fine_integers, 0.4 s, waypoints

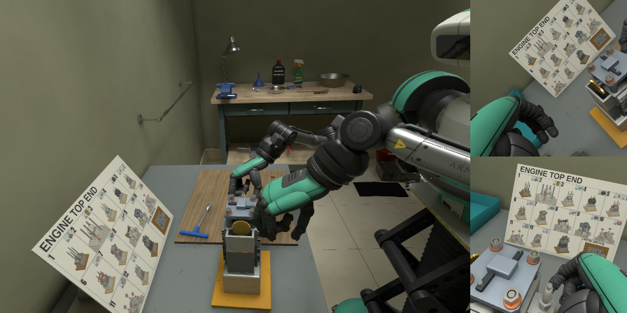R 584 14 200, 1 46 -89, 100 -4 -1, 12, tips 15 28 124, 16 67 125, 6 44 71, -9 40 63, -21 39 57. L 508 247 314, -2 0 -100, -99 17 2, 24, tips 15 -28 124, 24 -66 125, 6 -67 125, -10 -40 66, -21 -39 59. Base. Camera 562 617 646, 6 -89 -44, -100 -5 -4
58367,1379,19999,-19975,-19057,-4815,1231,1508,2791,12350,1558,6692,12479,611,4352,7102,-947,3998,6320,-2126,3935,5692,50799,24730,31437,20157,-23926,-245,2364,1476,-2756,12407,2391,-6583,12502,596,-6658,12476,-984,-4038,6615,-2108,-3924,5934,0,0,0

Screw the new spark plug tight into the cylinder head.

58586,1346,20357,-14264,-22888,-3604,623,1497,3197,12402,1537,6309,12501,613,4349,7442,-947,3998,6520,-2126,3935,5892,50870,24839,31401,20155,-23923,-251,2314,1498,-2737,12385,2393,-6578,12503,593,-6653,12479,-989,-4055,6621,-2079,-3923,5933,-7,28,3
